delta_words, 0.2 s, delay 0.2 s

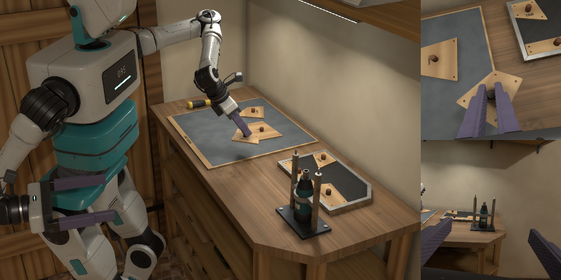R -265 677 959, 95 7 32, 31 6 -95, 128. L 96 815 1517, 49 85 18, 33 1 -95, 14. Camera 925, -1 49 87, 100 3 0

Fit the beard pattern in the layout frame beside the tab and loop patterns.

R right 0 tipaway 0 L right 71 up 4 near 26 cw 17 tipright 1 close 14
